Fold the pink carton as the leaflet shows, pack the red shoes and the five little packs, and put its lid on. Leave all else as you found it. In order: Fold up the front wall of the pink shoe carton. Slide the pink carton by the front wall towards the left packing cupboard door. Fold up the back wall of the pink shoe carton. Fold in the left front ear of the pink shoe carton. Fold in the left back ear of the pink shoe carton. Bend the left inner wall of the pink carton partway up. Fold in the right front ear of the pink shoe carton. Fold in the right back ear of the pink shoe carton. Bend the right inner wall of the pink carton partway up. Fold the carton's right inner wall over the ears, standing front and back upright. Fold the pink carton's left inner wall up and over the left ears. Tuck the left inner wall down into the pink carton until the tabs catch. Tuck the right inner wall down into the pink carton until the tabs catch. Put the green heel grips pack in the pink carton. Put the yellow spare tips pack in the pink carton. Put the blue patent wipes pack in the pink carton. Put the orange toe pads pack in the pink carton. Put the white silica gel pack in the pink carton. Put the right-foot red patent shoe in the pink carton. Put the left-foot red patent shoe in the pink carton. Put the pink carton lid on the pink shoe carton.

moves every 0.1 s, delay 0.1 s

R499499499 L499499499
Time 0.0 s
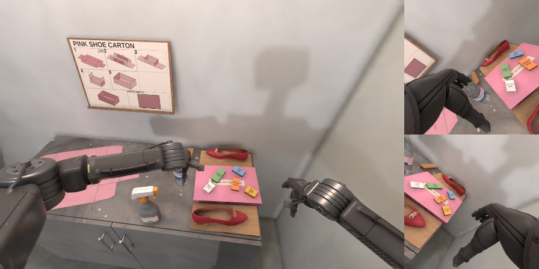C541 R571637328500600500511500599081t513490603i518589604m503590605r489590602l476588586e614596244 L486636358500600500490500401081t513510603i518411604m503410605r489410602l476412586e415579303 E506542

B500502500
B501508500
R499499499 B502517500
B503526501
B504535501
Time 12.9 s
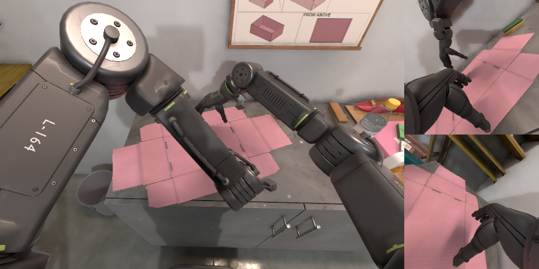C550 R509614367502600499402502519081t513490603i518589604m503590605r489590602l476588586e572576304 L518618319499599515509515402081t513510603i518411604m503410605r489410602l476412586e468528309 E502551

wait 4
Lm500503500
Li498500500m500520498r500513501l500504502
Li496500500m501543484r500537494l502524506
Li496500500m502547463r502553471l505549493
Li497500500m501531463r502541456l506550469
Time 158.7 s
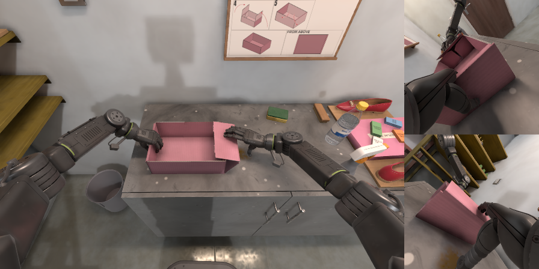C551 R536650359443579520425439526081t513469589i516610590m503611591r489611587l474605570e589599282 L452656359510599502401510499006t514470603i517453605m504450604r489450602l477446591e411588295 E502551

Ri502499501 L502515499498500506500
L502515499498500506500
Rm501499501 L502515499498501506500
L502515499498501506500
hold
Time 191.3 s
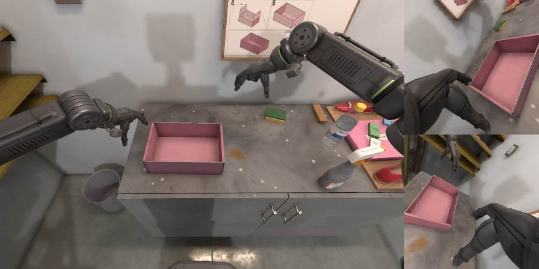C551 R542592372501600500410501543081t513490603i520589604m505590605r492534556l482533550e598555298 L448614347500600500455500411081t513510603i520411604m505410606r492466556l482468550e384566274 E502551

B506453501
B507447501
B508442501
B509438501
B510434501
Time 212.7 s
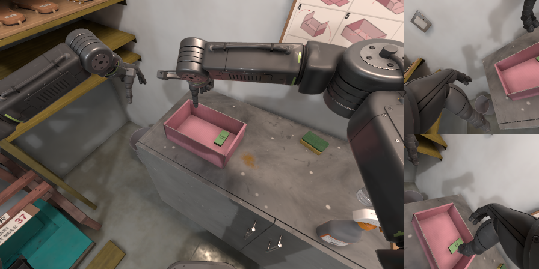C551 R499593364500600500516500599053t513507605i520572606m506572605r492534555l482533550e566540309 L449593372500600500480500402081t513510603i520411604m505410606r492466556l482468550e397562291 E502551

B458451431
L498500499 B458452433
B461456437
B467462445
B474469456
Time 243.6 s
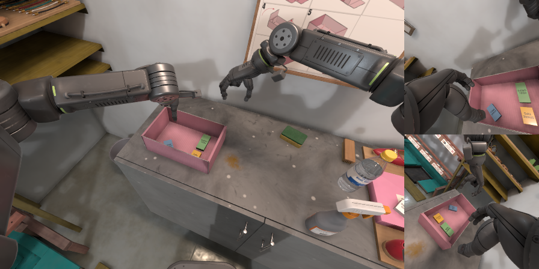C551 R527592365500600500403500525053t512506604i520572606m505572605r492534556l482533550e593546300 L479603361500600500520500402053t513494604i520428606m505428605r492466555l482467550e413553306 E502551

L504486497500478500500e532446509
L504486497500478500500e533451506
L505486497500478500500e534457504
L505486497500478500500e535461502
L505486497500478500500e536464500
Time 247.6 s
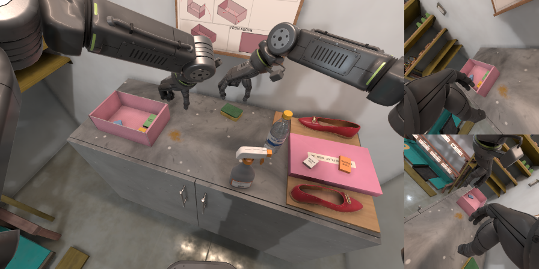C551 R526592365500600500403500525053t512506604i520572606m505572605r492534556l482533550e590546302 L482592360500600500577500436053t513494604i520428606m505428605r492466555l482467550e440516309 E502551

B499485495
B498474492
B497465489
B496457485
B495450483
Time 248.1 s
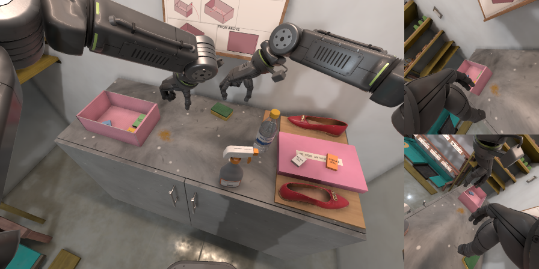C551 R528592365500600500403500525053t512506604i520572606m505572605r492534556l482533550e591546301 L484592359500600500577500436053t513494604i520428606m505428605r492466555l482467550e441516307 E502551

B494445482
R499500499 B493441481
B493438480
B493437479
B493437479
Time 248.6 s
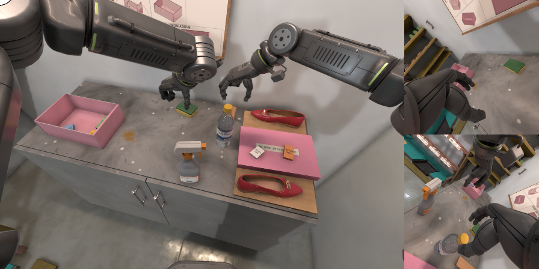C551 R527592365500600500403500525053t512506604i520572606m505572605r492534556l482533550e589546301 L483592359500600499577500436053t513494604i520428606m505428605r492466555l482467550e439516307 E502551

B494439480
B494442481
B495447483
B495453485
B496461487
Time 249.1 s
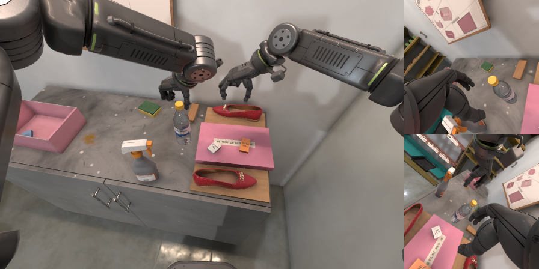C551 R527592365500600500403500525053t512506604i520572606m505572605r492534556l482533550e589546301 L483592359500600499577500436053t513494604i520428606m505428605r492466555l482467550e438516307 E502551

B497469489
B498478493
B499488496
hold
hold
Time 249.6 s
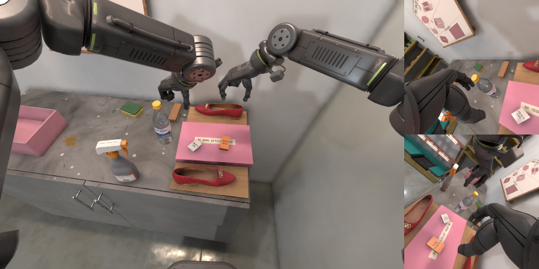C551 R526592365500600500403500525053t512506604i520572606m505572605r492534556l482533550e591546301 L482592359500600500577500436053t513494604i520428606m505428605r492466555l482467550e440516307 E502551

hold
hold
hold
hold
hold
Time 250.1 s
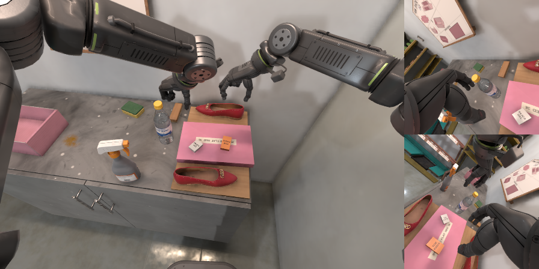C551 R527592365500600500403500525053t512506604i520572606m505572605r492534556l482533550e593546301 L483592359500600499577500436053t513494604i520428606m505428605r492466555l482467550e442516307 E502551

hold
hold
R499505498
R499512498
R499526498
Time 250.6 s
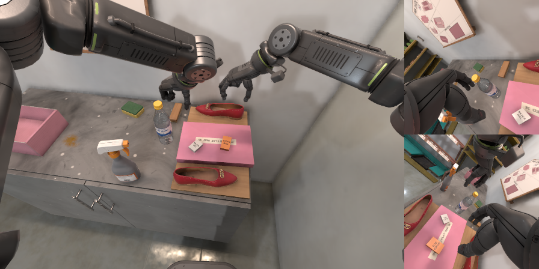C551 R527593365500600500403500525053t512506604i520572606m505572605r492534556l482533550e593546301 L483592359500600499577500436053t513494604i520428606m505428605r492466555l482467550e443516307 E502551

R499539498
R498554497500501500500
R498566496e494531501
R498573496e491535501
R498575496501501500500e488537501
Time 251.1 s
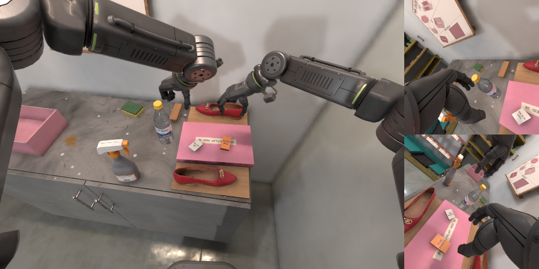C551 R527611364500600499403500526053t512506604i520572606m505572605r492534556l482533550e592554301 L483592359500600499577500436053t513494604i520428606m505428605r492466555l482467550e442516307 E502551

R499570496e487537500
R499562496e486534500
R499547497
R499533498
R499518498
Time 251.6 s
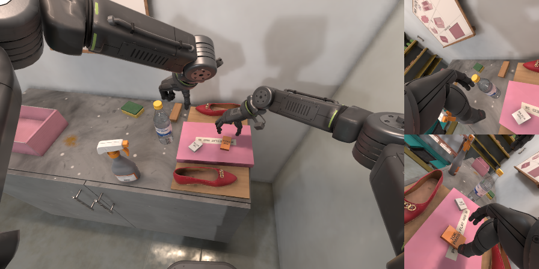C551 R526636363500600500404500526053t512506604i520572606m505572605r492534556l482533550e588567301 L483592359500600500577500436053t513494604i520428606m505428605r492466555l482467550e442516307 E502551

hold
R500503498
hold
hold
hold
R499504499
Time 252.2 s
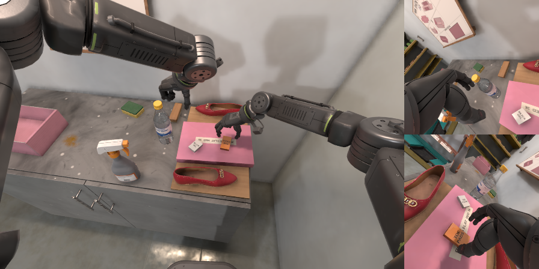C551 R526639363500600500404500526053t512506604i520572606m505572605r492534556l482533550e587570301 L483592359500600500577500436053t513494604i520428606m505428605r492466555l482467550e442516307 E502551

R499511499
R500521498
R500529498
R500529498
R500524498
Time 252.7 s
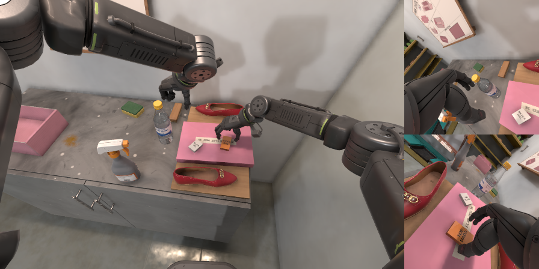C551 R526644363500600500404500526053t512506604i520572606m505572605r492534556l482533550e585573300 L483592359500600499577500436053t513494604i520428606m505428605r492466555l482467550e442516307 E502551

R499515498
R499508498
hold
hold
hold
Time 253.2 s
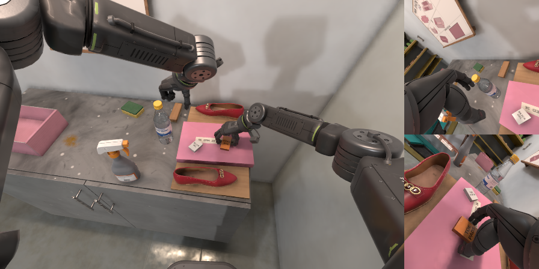C551 R526651363500600500404500526053t512506604i520572606m505572605r492534556l482533550e582577300 L483592359500600499577500436053t513494604i520428606m505428605r492466555l482467550e442516307 E502551

hold
Rt500505500i500496500m500495501
hold
Rt500505500i500496500m500495500
Rt500504500i500495500m500495500
Rt500504500i500495500m500494500
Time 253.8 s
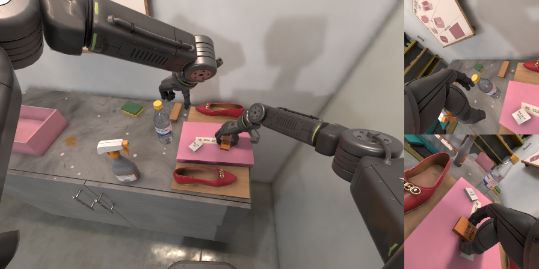C551 R526651363500600500404500526044t513511605i520568606m505567605r492534556l482533550e582577300 L483592359500600499577500436053t513494604i520428606m505428605r492466555l482467550e442516307 E502551

Rt500504500i500495500
Rt500504500i500494500m500495500
Rt500504500i500494500m500494500
Rt500499500i500494500m500494500
Rt500504499i500498499m500498499
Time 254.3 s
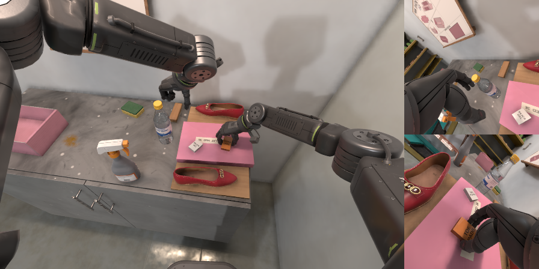C551 R526651363500600500404500526033t513514605i520561606m505560606r492534556l482533550e582577300 L483592359500600499577500436053t513494604i520428606m505428605r492466555l482467550e442516307 E502551

Rt501510498i499498499m500498498r500500498l500500499
Rt501516497i499497499m500497498l500500498
Rt501514498i499495499r500500497l501500498 L500502499
Ri500493499m500494498l501500498 L501505499e506501501
Rt501511498m500493498r500500498l501500498 L504514499e513502502
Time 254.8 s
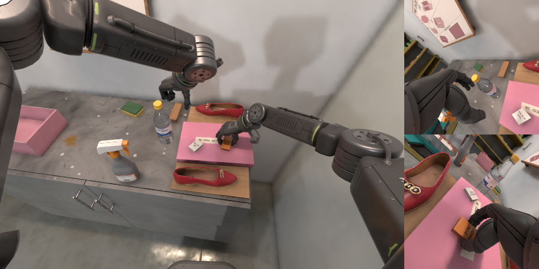C551 R526651363500600500404500526031t513517604i520561605m505560605r492534553l482533548e582577300 L483592359500600499577500436053t513494604i520428606m505428605r492466555l482467550e442516307 E502551

Rr500500498l500500498 L507523499500501500500e518507504
L511536499e521517508
Rt501512498r500500498l500500498 L514547500500502500500e522529512
R500496499 L517556500e522541515
R500490499m500494499r499500498l500500498 L519562501501502500500
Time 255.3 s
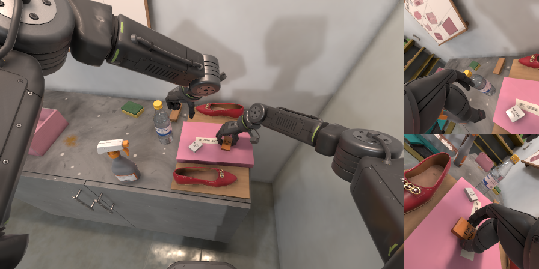C551 R526651363500600500404500526031t513516604i520560605m505560605r492534550l482533545e582577300 L487604359500600499576500435053t513494604i520428606m505428605r492466555l482467550e448520309 E502551

R501479499 L519564500501503500500
R503464499r500501498l500501499e513478503 L520564500
R512454500 L517560499e516559507
R526451500 L513554499501502499500e510557505
R539455501 L507543498e503550503
